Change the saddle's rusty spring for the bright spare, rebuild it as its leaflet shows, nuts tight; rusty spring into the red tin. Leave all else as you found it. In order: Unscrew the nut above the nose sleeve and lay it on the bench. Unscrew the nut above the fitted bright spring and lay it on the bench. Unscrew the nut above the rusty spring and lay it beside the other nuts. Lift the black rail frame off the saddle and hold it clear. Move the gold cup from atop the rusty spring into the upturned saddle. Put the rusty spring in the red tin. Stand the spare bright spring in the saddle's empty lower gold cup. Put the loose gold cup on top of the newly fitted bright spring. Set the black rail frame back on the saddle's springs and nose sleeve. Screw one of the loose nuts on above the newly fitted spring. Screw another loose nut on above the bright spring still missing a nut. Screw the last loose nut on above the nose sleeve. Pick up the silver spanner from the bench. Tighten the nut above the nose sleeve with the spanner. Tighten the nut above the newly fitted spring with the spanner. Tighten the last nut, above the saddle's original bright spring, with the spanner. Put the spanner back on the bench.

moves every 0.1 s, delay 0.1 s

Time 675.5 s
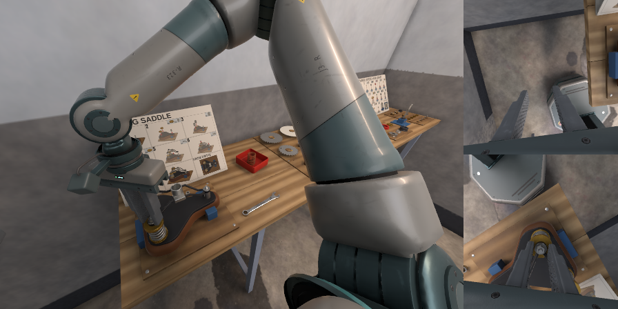C534 R449591311500600500402501518026e518483342 L382578288500600500586500550044e347528213 E462535

R502487502500495500500
R503480513500485500500
R505478527500474500500
R508480545500460500500
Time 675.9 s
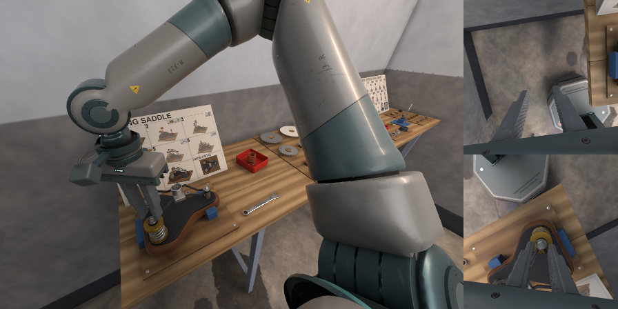C534 R450585316501600500400501499026e522485345 L382578289500600500586500550044e347528213 E462535

R511485558500450500500e534533535
R512494567500444500500e534540536
R512503569500442500500e530543534
R512516567501441501500e525548533
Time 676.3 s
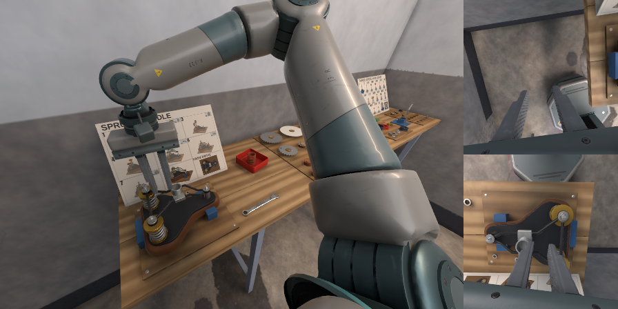C534 R453583338500600499420500440026e533496356 L382578288500600500586500550044e347528213 E462535

R511527562501441501500e521548530
R509541554501441501500e514550527
R508551544501442501500e508550524
R506558531501444500500e503549521
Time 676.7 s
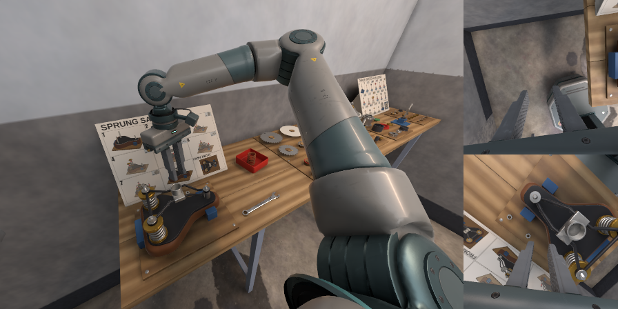C535 R456597355500600499475499403026e539512366 L382578288500600500586500550044e347528213 E462535

R504558519501448500500e499543517
R502548509501458500500e496534512
R501534503501470501500e496523507
R500518501500484501500
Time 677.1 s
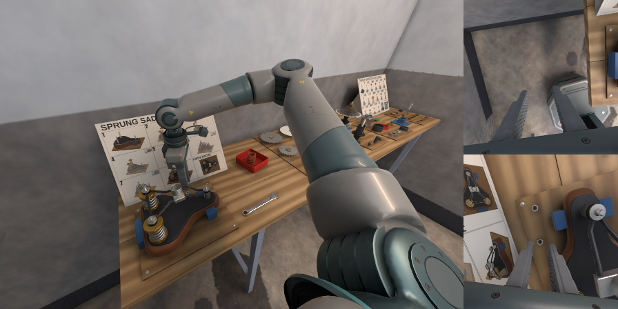C535 R457611359500600500519500402026e539525370 L382578288500600500586500550044e347528213 E462535

hold
R501501500500498500500
hold
R501499499
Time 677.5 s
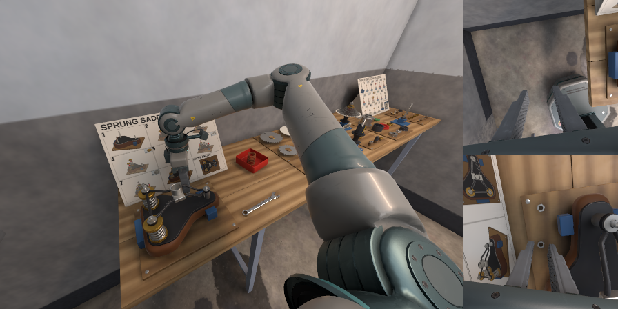C535 R457613359500600500525500403026e539526370 L382578288500600500586500550044e347528213 E462535

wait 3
R500499499
hold
hold
R500502499500501500500
R500507499
R500513499
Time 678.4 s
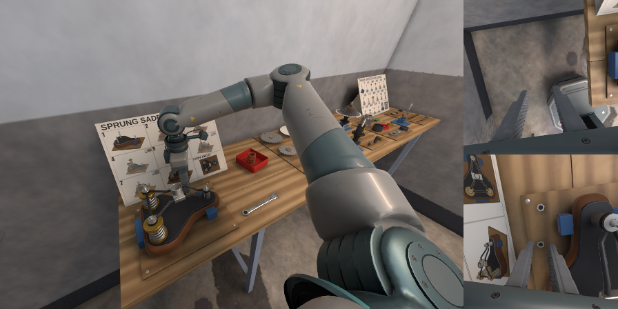C534 R457614359500600500524500403026e539526371 L382578288500600500586500550044e347528213 E462535

R501518499
R501517499
R501513499
hold
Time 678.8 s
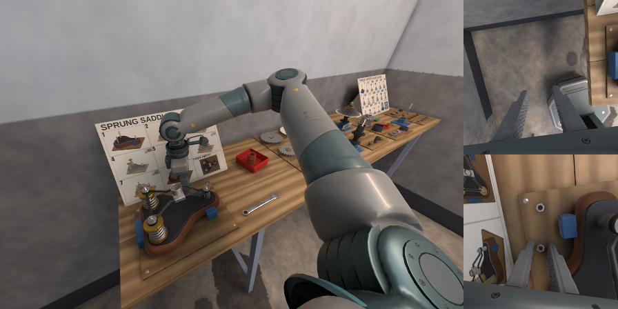C535 R457620359500600500524500403026e538529371 L382578288500600500586500550044e347528213 E462535

hold
hold
hold
R500499499500501500474
hold
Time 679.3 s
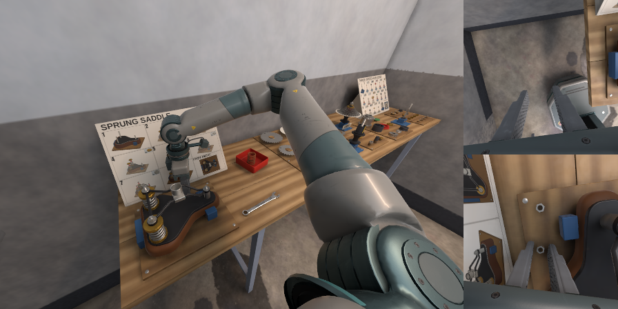C535 R457620359500600500523500403012e538530371 L382578288500600500586500550044e347528213 E462535

hold
hold
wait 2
R501492500500496500500
R501483500500490500500
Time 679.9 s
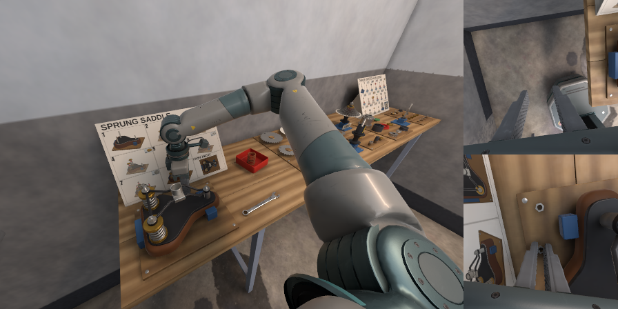C535 R457620359500600500524499403012e538530371 L382578288500600500586500550044e347528213 E462535

R500467499500476500500
R499452498500461500500e504481495
R498440497500448500500e503476493
R497432495500440500500
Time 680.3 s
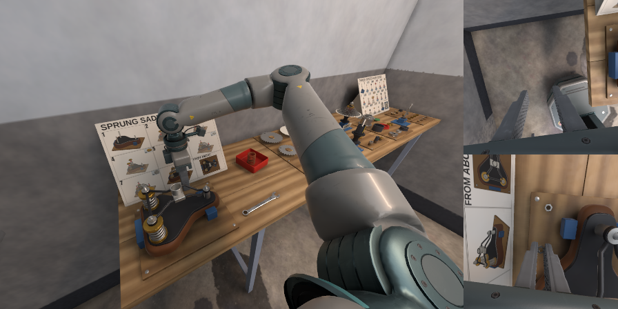C535 R456604359500600500564500423012e539524370 L382578288500600500586500550044e347528213 E462535

R495430492500437500500
R492430490500436500500
R488431487500436500500e485479491
R485433482500435499500
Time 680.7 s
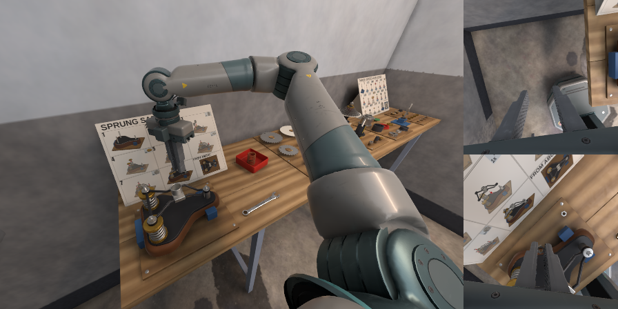C535 R454584356500600500597500477012e538517367 L382578288500600500586500550044e347528213 E462535

R479437476500436499500
R474446470500437500500
R470464467500442500500e459490490
R469485465500446500500e459498492
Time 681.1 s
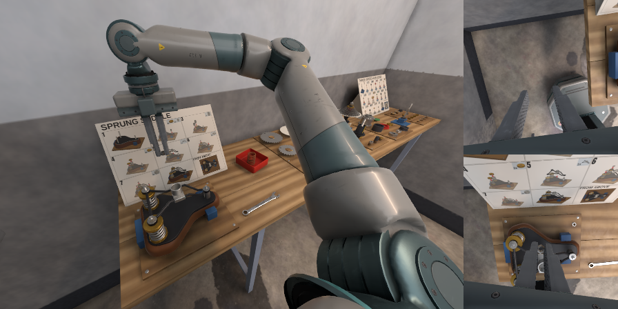C534 R444565346500600500584500554012e528511364 L382578288500600500586500550044e347528213 E462535

R470513467500447500500e460512497
R474535471500444500500e464527503
R481551479500443500500e473539509
R489555487500446501500e482541511
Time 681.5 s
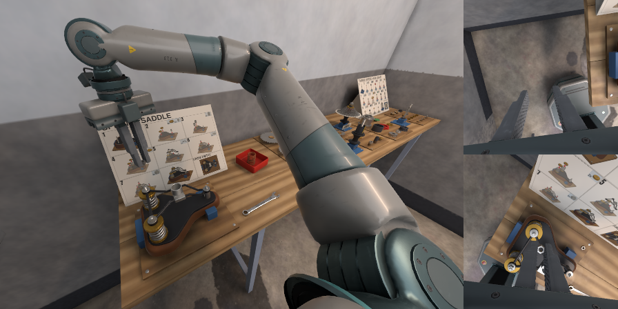C534 R436576337501600500535499594012e516517364 L382578288500600500586500550044e347528213 E462535

R495546493500460501500
R499533497500476501500
R501517499500489501500
hold
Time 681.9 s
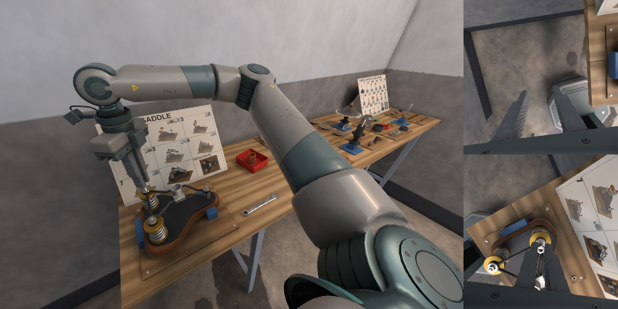C534 R435587336500600500507500600012e514526366 L382578288500600500586500550044e347528213 E462535

R501501499
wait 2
R501500499
R501501499
R501503499
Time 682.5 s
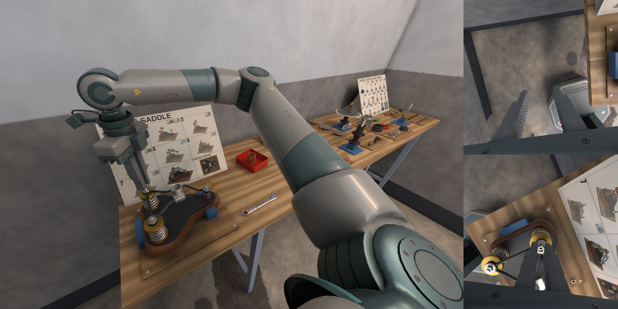C534 R435587336500600500506500600012e514527367 L382578288500600500586500550044e347528213 E462535

R501505500
R501506500
R501506500
hold
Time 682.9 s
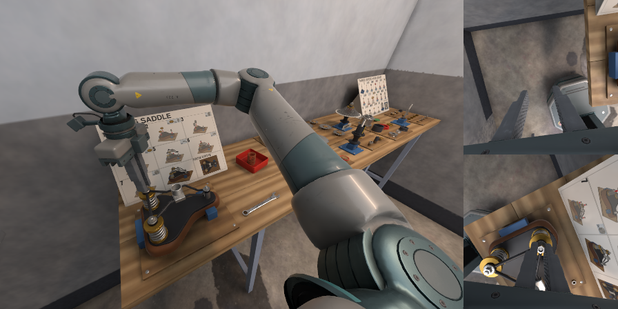C534 R435589336500600500506500600012e514528367 L382578288500600500586500550044e347528213 E462535

hold
R501500499
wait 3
R501499499500504500500
R501499499500523500500
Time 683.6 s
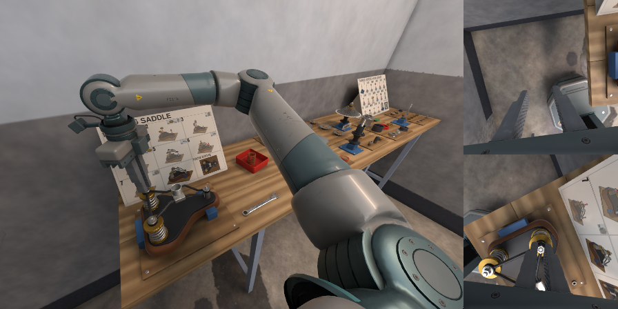C534 R435590336500600500507500600012e514528367 L382578288500600500586500550044e347528213 E462535

R501500499500546500500e500491497
R501500499500564500500
R501500499500571500500
R501500499500573500500e501486496
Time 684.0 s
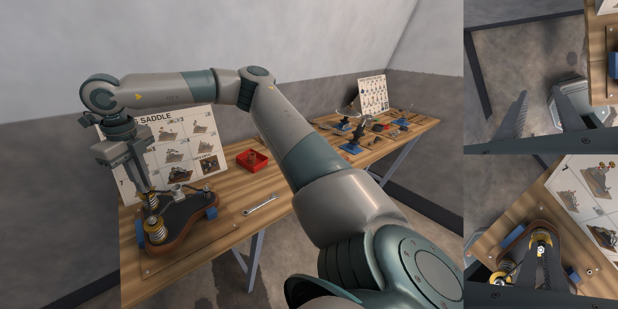C534 R435590336500600500554500584012e514525366 L382578288500600500586500550044e347528213 E462535

R501500499500573500500
R501500499500574500500e501483494
R501500499500576500500
R501500499500577500500
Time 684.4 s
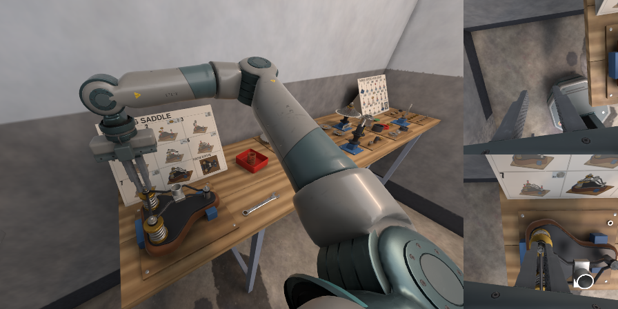C534 R435590336500600500600500504012e515519364 L382578288500600500586500550044e347528213 E462535

R501500499500577500500e500482493
R501500499500577500500
R501500499500577500500
R501500499500577500500e500479490
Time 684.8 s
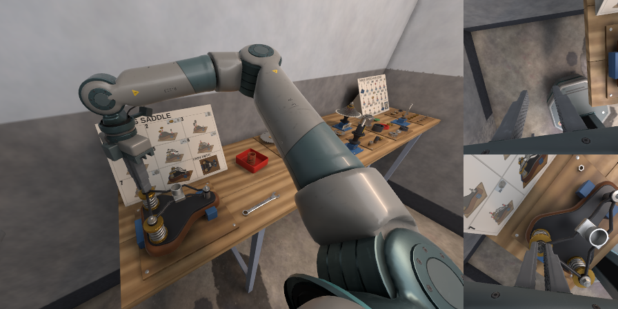C534 R435590336500600500574500433012e515513362 L382578288500600500586500550044e347528213 E462535

R501500499500577500500
R501500499500577500500
R501500499500578500500e497478486
R501500499500578500500
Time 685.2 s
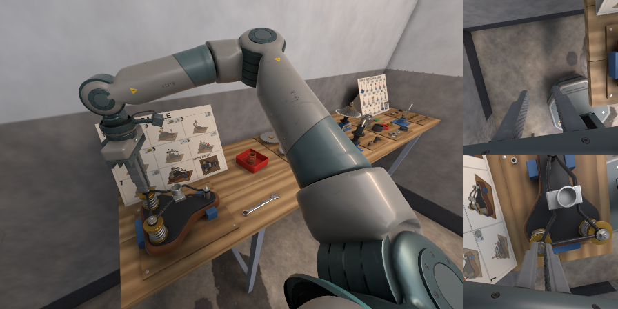C534 R435590336500600500484500401012e515505358 L382578288500600500586500550044e347528213 E462535

R501500499500578500500
R501500499500577500500e494475482
R501500499500577500500
R501500499500577500500
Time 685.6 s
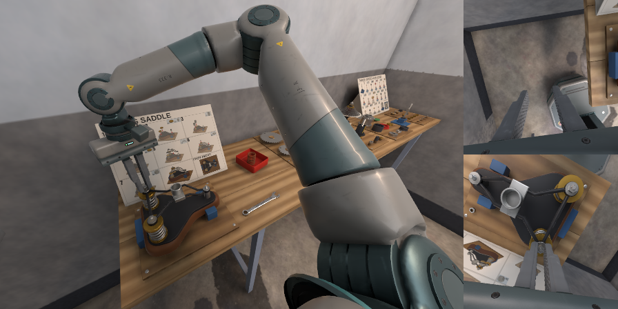C534 R435590336500600500419500442012e515496352 L382578288500600500586500550044e347528213 E462535

R501500499500577500500
R501500499500577500500e489473474
R501500499500576500500
R501500499500560500500
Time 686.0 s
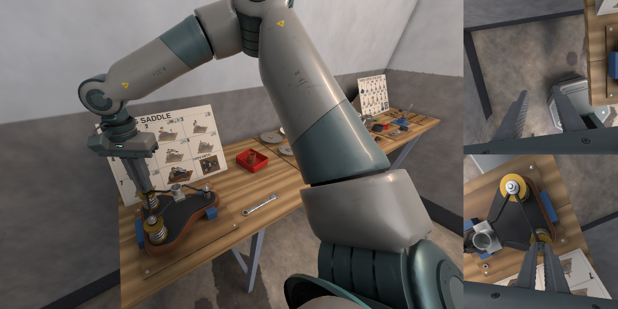C534 R435590336500600500403500526012e512487344 L382578288500600500586500550044e347528213 E462535

R501500499500536500500
hold
hold
hold
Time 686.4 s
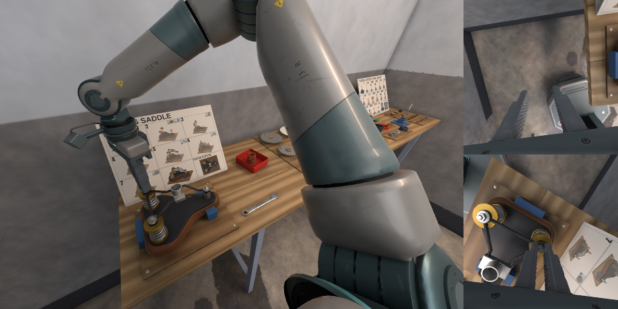C534 R435590336500600500423500564012e511484340 L382578288500600500586500550044e347528213 E462535

hold
R501500499500499500510
R501500499500499500509
hold
